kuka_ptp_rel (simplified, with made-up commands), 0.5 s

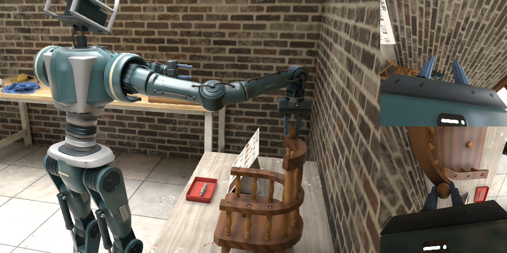R joints 52 75 -19 41 58 -104 -72, 328 -743 525, 0 0 -100, -48 88 0, 29. L joints 94 13 -118 53 44 41 -30, 659 -71 628, 29 -96 0, 0 0 100, 44. Torso joints 494. Base. Camera -907 -1137 965, 78 53 -32, 56 -83 0

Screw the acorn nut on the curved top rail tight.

R: PTP_REL {A1 -1.76, A2 -1.96, A3 6.85, A4 -0.02, A5 -5.43, A6 -1.78, A7 63.16}
R: GRIP(0.0)
